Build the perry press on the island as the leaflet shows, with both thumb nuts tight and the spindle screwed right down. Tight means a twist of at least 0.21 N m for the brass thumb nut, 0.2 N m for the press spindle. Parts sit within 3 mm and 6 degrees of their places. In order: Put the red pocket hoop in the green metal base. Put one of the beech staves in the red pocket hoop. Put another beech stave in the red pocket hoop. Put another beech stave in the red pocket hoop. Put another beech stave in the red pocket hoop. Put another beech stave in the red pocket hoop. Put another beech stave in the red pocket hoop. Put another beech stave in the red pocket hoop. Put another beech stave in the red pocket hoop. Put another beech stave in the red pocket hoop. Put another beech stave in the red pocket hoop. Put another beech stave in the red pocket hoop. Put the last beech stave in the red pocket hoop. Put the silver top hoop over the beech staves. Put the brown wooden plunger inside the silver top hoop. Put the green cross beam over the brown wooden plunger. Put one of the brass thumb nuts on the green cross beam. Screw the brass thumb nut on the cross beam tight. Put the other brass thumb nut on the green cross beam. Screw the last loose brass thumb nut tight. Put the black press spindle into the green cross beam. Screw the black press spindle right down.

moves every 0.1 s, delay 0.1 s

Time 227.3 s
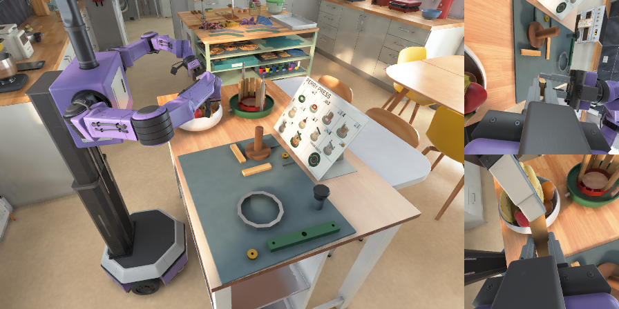C540 R468638508488571570598499518026e444591391 L467628515548565442512429430011e389603612

hold
hold
R500500500500500500514
R500500500500500500512
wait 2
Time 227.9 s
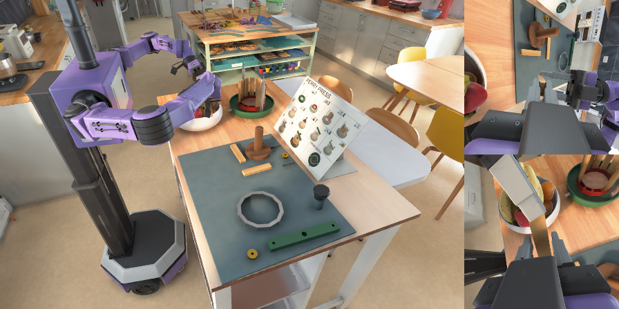C540 R468638508488571570598499518038e444591391 L467628515548565442512429430011e388603612

R500499499
R500498498
R502493492499500500500 L500499501
R505486484498500500500 L500498503
R511484478494499499500 L503496510502503499500
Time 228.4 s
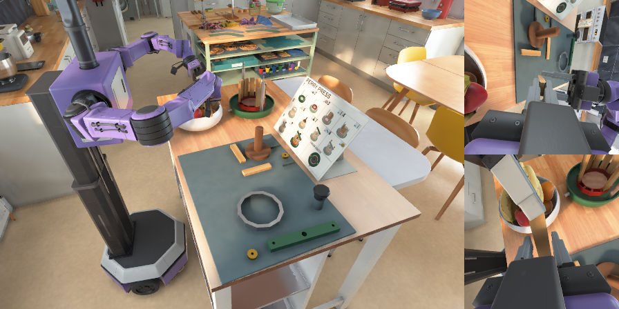C540 R469637506488571569598500518038e444591391 L467628516548565442512429430011e388603612

R517487476489497497500 L507494519505507498500
R524494477484496495500 L513494527508513496500
R529500479480495494500 L518497533510517495500e502504499
R532506480477494494497 L522499535511519494500
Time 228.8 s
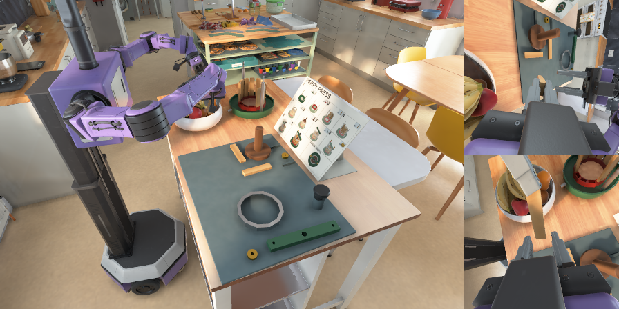C540 R474633498489579560598498521038e443587390 L470626522545568441503433425011e387603613

R534511479476494494500e509486530 L523501536512520494500
R534523478476494493500e510493531 L523501535513520494500
R533539477476495493500e511502530 L523501535513520493500
R533553477477494493500 L522501534513520493500
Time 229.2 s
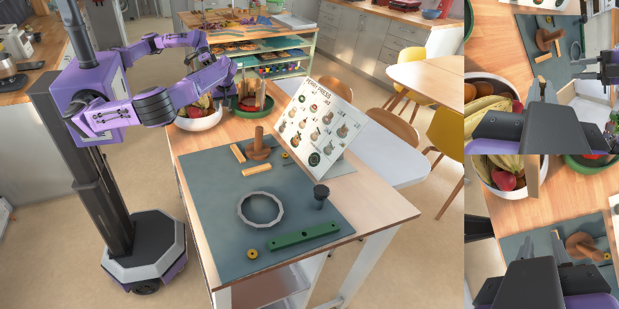C540 R486637491491593536596498528035e445582399 L478627534536573442481445419011e389604612

R533562477477495493500 L522501534512519494500
R531567479479495494500 L522501534512519494500
R527570481481496494500e513525531 L523501535512519494500
R520566486485496495500 L523502535513520493500
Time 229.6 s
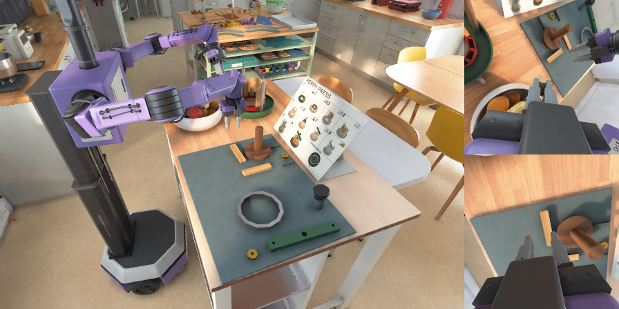C540 R496658484496599511594500534035e449585410 L485627546528579445458458419011e394604609

R512557491 L523501536513520493500
R506542496495498498500 L523501536513520493500
R501526498 L523501536513519494500
R500512499499500499500 L523501536513519494500e525496481
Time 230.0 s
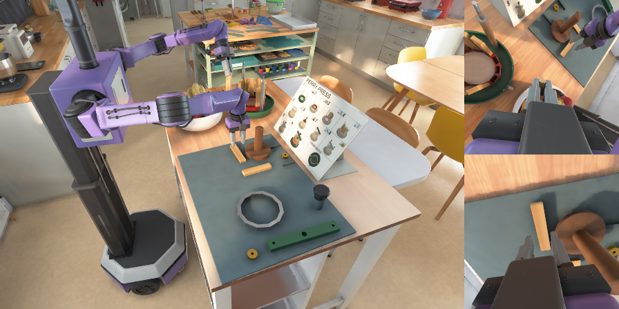C540 R501675481499600500593501537035e452594417 L493627558522584451437474427011e401603605

L524501536513519494500e526497478
L524506536513520493500
L524514536513520493500
L522527533512518494500
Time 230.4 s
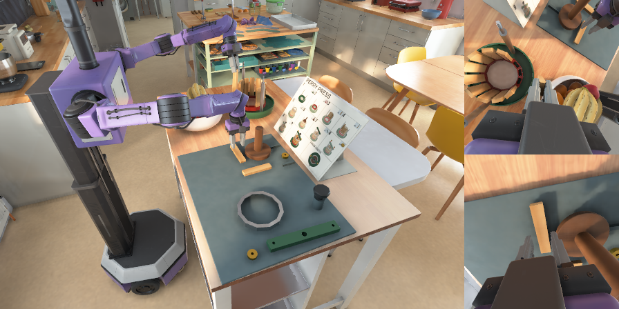C540 R501677481500600500593500537035e453595418 L501629570518589458420488441011e410601598

L518542528510514495500
L513548520508510496500
L507544512
L503530506
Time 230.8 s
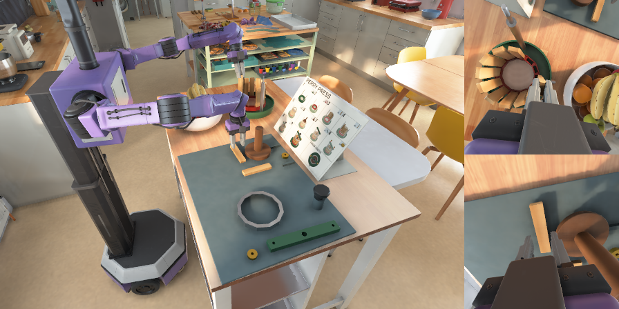C540 R501677481500600500593500537035e453595418 L507641579516592465411498455011e415604592

L500516502
hold
R500500500 L500501499
hold
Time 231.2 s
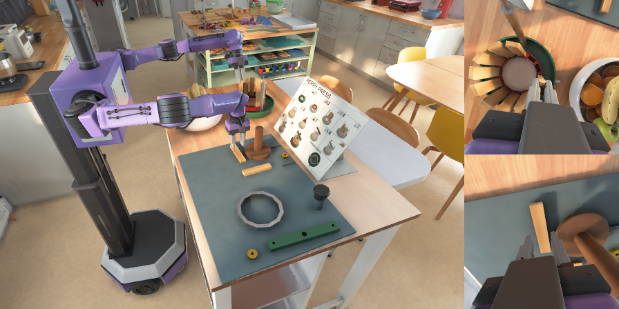C540 R501677481500600500593500537035e453595418 L507647580517593466411500455011e415607593

hold
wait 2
R499503498 L500502500
R500508497501500500500 L500505500
R500518497e500504498 L500511500e499509501
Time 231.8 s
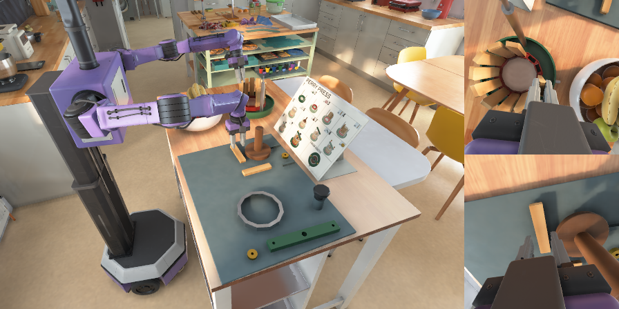C540 R501678481500600500593500537035e453595418 L508647580517593466411500455011e415607592

R500526498e502514501 L500515500
R500528500e502518502 L500518500
R500524500e502516503 L500517500
R500515500 L499513500
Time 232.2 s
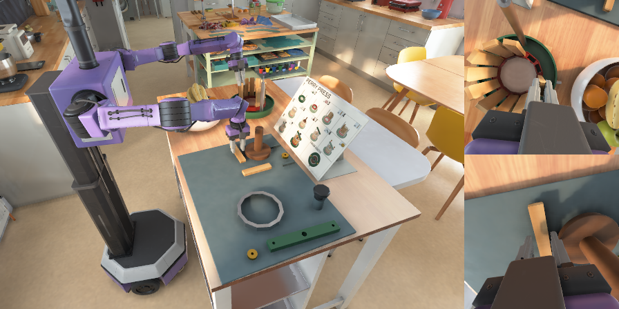C540 R501686480500600500593500537035e453600418 L508653580517593466411500455011e415610592

L499507500
hold
hold
hold
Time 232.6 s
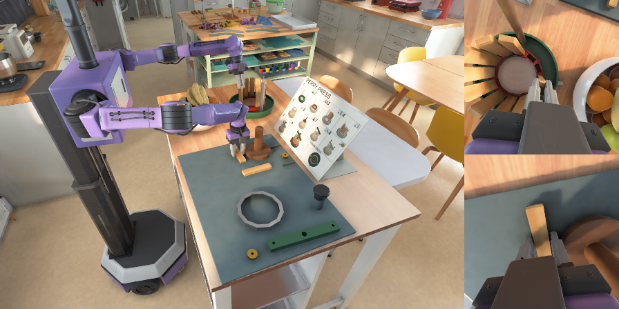C540 R501689480500600500593500537035e453601419 L508655580517593466411500455011e415611593

R500500500500500500465
L500500500
hold
hold
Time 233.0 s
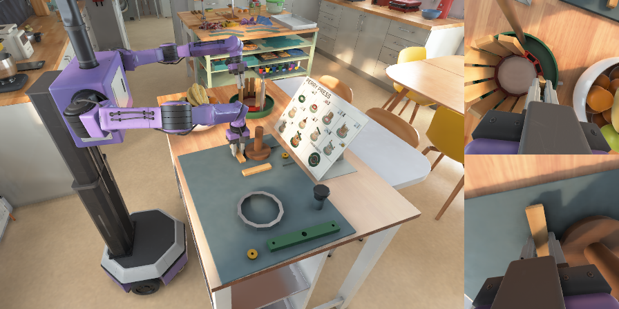C540 R501689480500600500593500537026e453601419 L508655579517593466411500455011e415611593

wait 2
R500492500 L500500500500500500514
R499482501 L500500500500500500509
R497464503502501500500 L500498500
R492450506505501502500e495476485 L499494500
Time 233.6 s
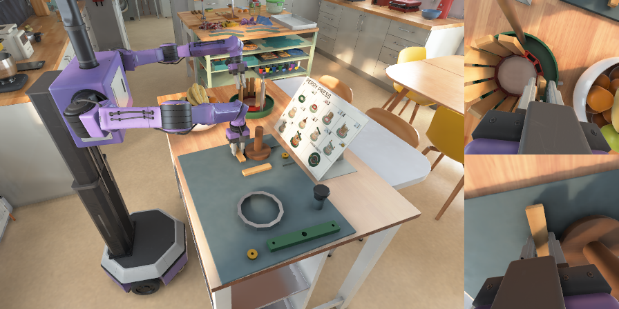C540 R501685480500600501593500537026e453598418 L508655580517593466411500455020e415611593

R485439512510503503500e493474478 L499482499
R477436518515504505500e491476473 L498469498500499500500
R472435523518505506500e490478472 L496454494498496501500
R469435525520505506500e489481472 L491444489496493502500
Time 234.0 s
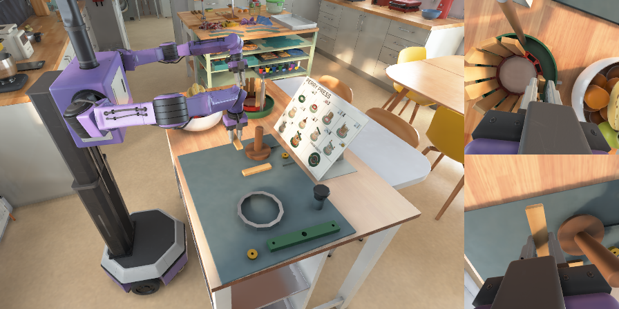C540 R497669484498599510594498534026e451591412 L507651579517593466411500455020e415609593

R467436526521505507500e489485473 L485438482493489504500
R467440527522505507500e489489474 L480437476490485505514
R466452528522505507500e490495475 L477444471489482506500
R466467528523505507500e492504476 L475455469488481506500
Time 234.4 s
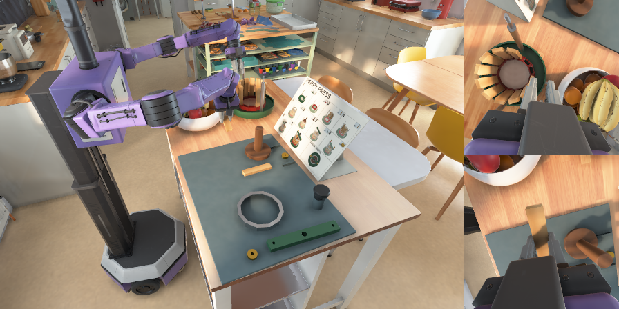C540 R486647492493594533596497528026e447585403 L504631574518591462416494445031e412602596

R465481529523506507500e494512476 L475472468487480507500
R467490528523506507500 L475485468486480507500
R470494525521505507500 L475494468486480507500
R476496520518504505500 L475498468486480507500
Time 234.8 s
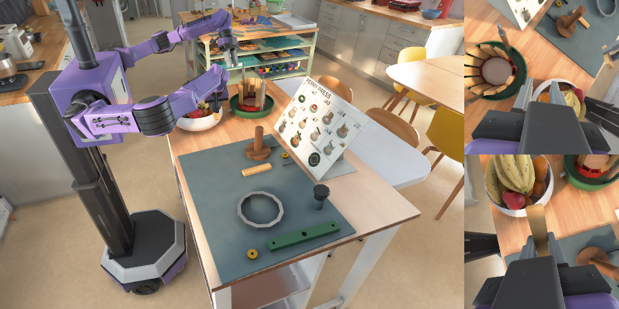C540 R475639502489582556598498521026e445587395 L495619564521586455432480430034e405599602

R483498513512503504500 L475499468487480507500
R491499507507502502500 L475499468487480507500
L475499468487480506500
L475499468486480506500e477507513
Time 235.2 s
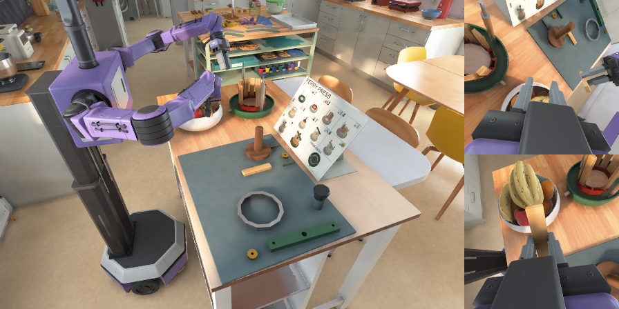C540 R468638507488571569599500517026e444591391 L487619553527581448452464420034e397600608

L475499469486480506500
L475499469486480507500
L475499469487480507500
L475498469487480507500
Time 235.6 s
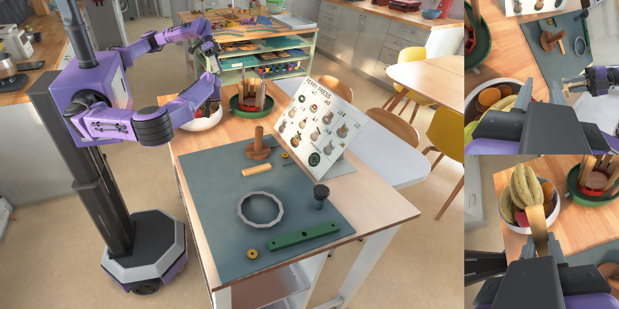C540 R468638507488570570599500517026e444592391 L479618543534575443475449418034e389601612

L476498469487481506500
L476498470487481506500
L478500471488483505500
L481502474490485505500
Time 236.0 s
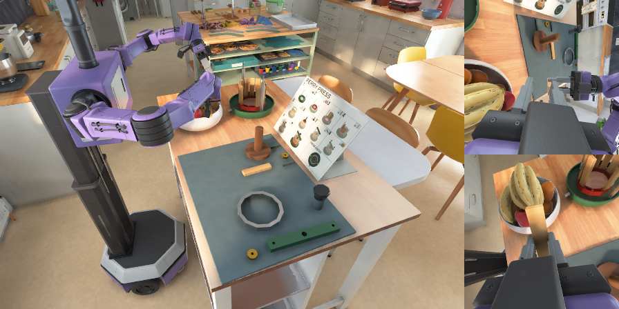C540 R468638507488570570599500517026e444592391 L471618533543569442498436423034e383601614

L488505478493489503500
L494508483496494502500
L498506489
hold
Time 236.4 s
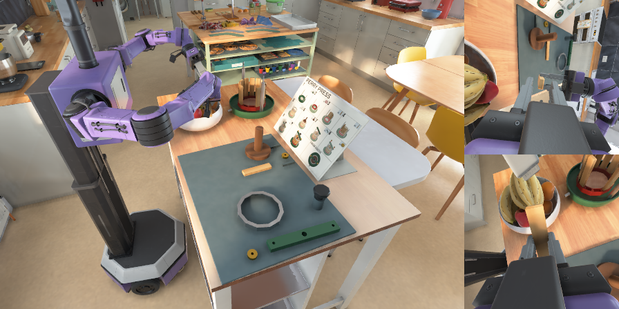C540 R468638507488570570599500517026e444592391 L466619525548566442511429430034e381600615

hold
hold
L501504496
L502509492
R500500500 L503517484e513507496
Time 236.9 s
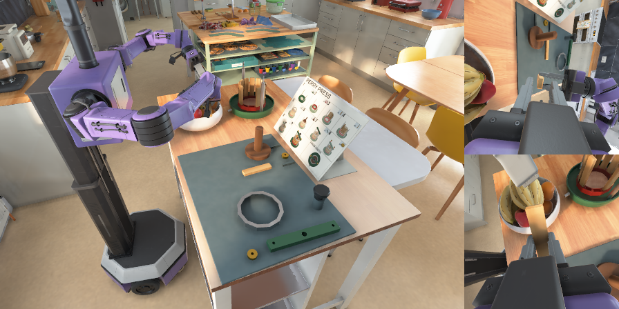C540 R468638507488571570599500517026e444592391 L466620523548565442512429430034e382600615

L504521479
L503520480
L502514485
L501507492
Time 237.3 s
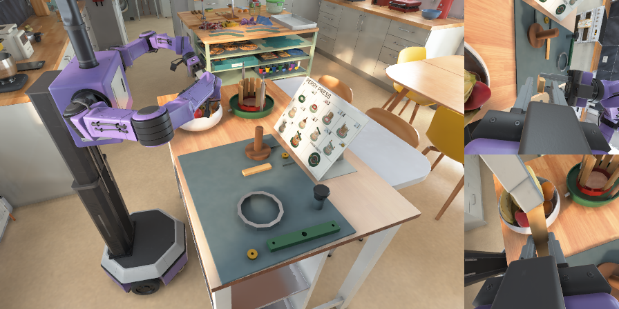C540 R468638507488571570599500517026e444592391 L467626517548565442512429430034e387602613

hold
hold
hold
L500500500500500500466
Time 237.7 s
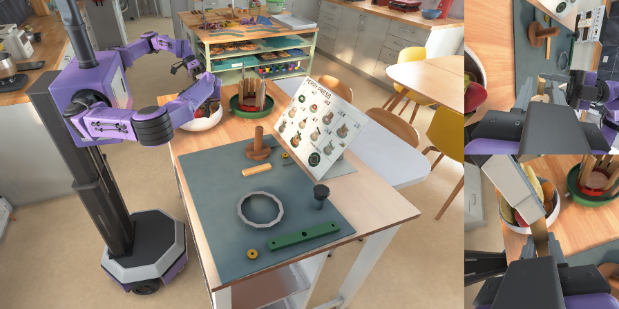C540 R468638507488570570599500517026e444592391 L467628515548565442512429430034e388603612

hold
hold
L499500500
hold
hold
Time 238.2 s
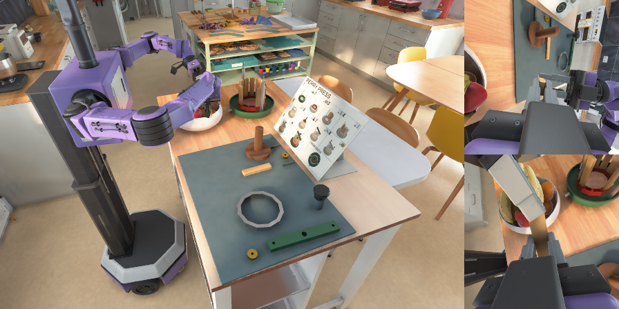C540 R468638507488571570599500517026e444592391 L467628515548565442512429430011e388603612

hold
R500500500500500500514
R500500500500500500512
hold
hold
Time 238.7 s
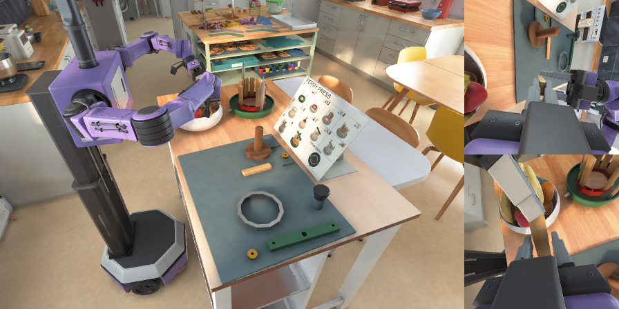C540 R468638507488571570599500517038e444591391 L467628515548565442512429430011e388603612

hold
R500498498
R501496496 L500500501
R503489488499501500500 L501499503
R507484480498503501500 L503497507501501500500
R513484475496507502500 L509495516505504499500
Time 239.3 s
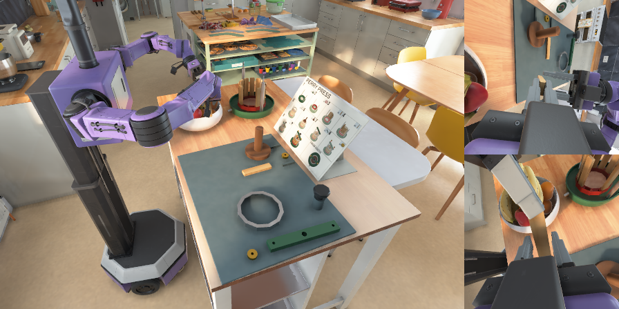C540 R469636505488571570599500516038e444591390 L467628516548565442512429430011e388603612

R520490473494512504500 L516494526509508498500
R525496474491516506500e493489495 L525496536513512498500
R528500474489519506503e494488498 L532499541516514497500
R530502475488520507500 L536501544517515497500
